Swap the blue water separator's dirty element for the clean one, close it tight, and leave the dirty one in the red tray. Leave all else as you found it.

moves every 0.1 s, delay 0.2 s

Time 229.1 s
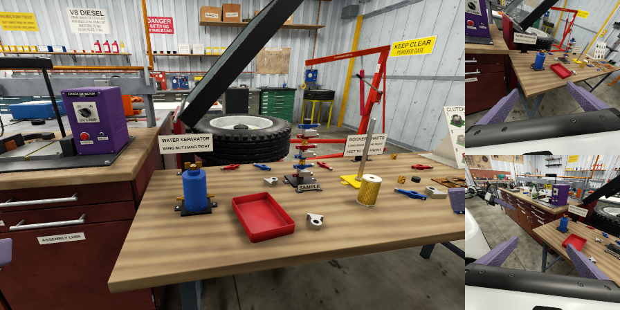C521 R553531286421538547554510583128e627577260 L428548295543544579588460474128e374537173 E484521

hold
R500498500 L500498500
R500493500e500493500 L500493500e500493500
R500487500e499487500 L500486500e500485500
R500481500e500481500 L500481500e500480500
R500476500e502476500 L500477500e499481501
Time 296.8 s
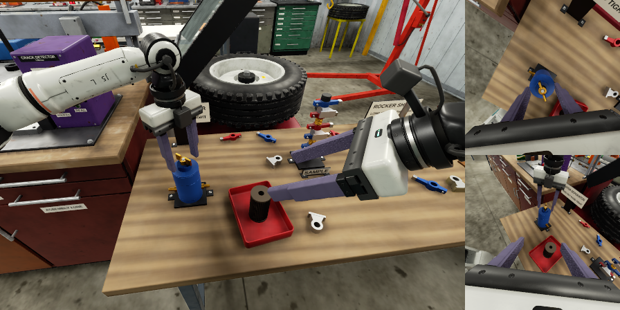C541 R524569316439569538553500585097e611570255 L468595351500600501566499575044e406539309 E515541

L500500500500500501467
L500500500500502500500
L500500500500512500500e499495500
L500500500500523500500
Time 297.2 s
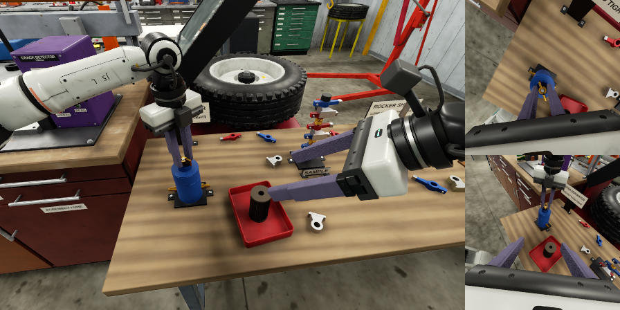C541 R524569316439569538553500585097e611570255 L468595351500600500567500574025e407539309 E515541

L500500500500536500500
L500500500500545500500
R500500500 L500500500500549500500
L500500499500550500500
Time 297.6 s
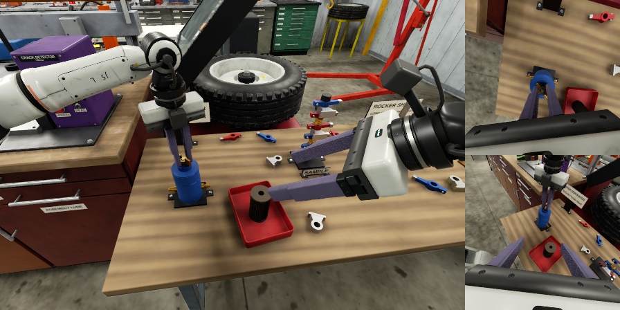C541 R524569316439569538553500585097e611570255 L468595351500600501595500533020e406538309 E515541

L500500500500551500500
L500500500500553500500
L501501499500555500500
L501501499500555500500
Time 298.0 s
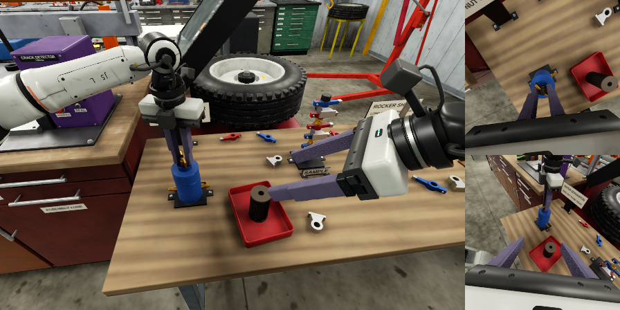C541 R524569316439569538553500585097e611570255 L468595352500600501590500456026e406538309 E515541

L500501499500548500500
L500501498500539500500
L500501498499526500500
L500501499499516500500
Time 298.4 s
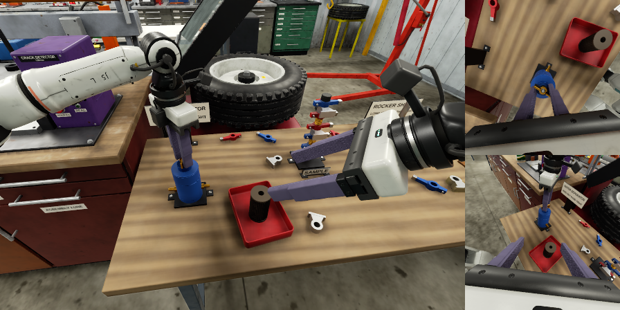C541 R524569316439569538553500585097e611570255 L468595352500600501559500420034e406538309 E515541

hold
hold
L500500499500506500529
L500500499500501500500
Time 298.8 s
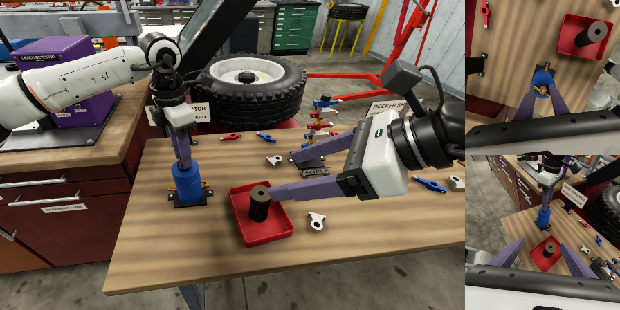C541 R524569316439569538553500585097e611570255 L468595352500600500556500417035e406538309 E515541

L500500499500502500500
hold
L500499499
L500495500
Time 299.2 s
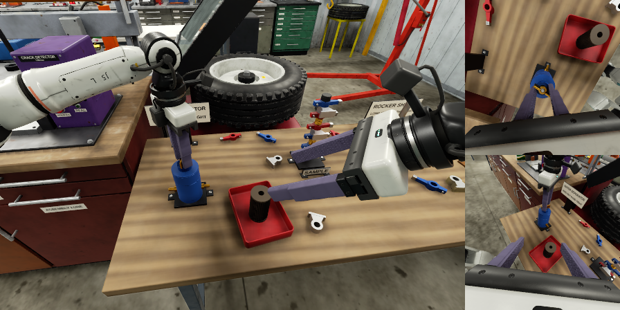C541 R524569316439569538553500585097e611570255 L468595351500600500558500419062e406538309 E515541

L500485500
L499477500
L494472499502500499500
L487470498505500498500
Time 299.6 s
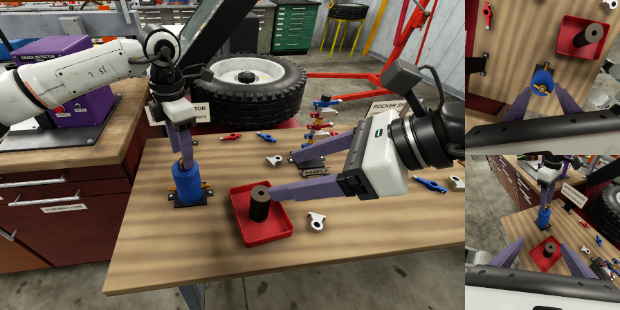C541 R524569316439569538553500585097e611570255 L467587351500600501556500417064e407536309 E515541

L480477497510500497500
L476486497514500497500
L474490497515500497500
L474491496515500496500
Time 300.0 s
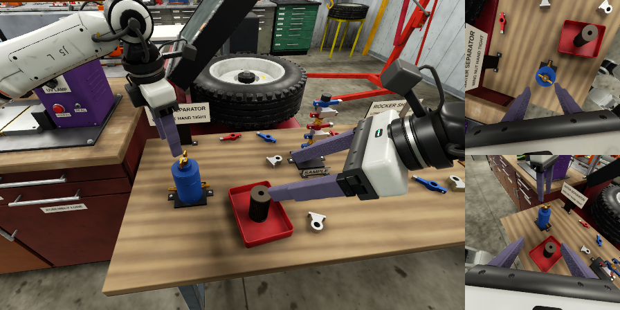C541 R524569316439569538553500585097e611570255 L460579350504599515557510418064e395533302 E515541

L474491496515500496500
L474491496515500496500
L478492497513500497500
L482493497510500498500
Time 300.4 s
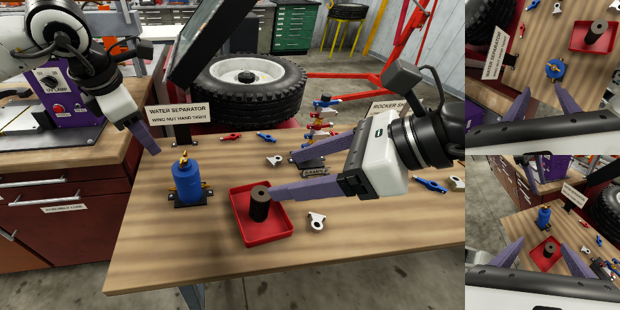C541 R524569316439569538553500585097e611570255 L448574348510592538558526423064e379535287 E515541

L489496498507500498500
L494498499
hold
L500500501500500500500
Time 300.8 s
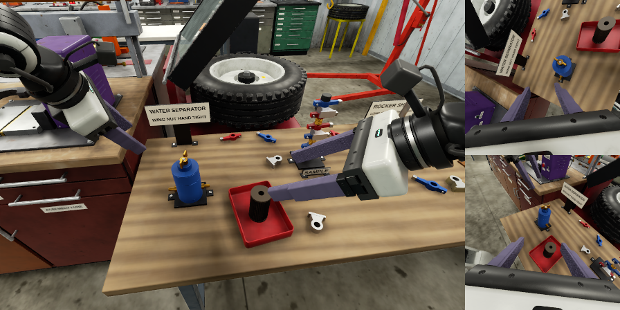C541 R524569316439569538553500585097e611570255 L442572347512587548559533426064e373535277 E515541

hold
hold
hold
hold
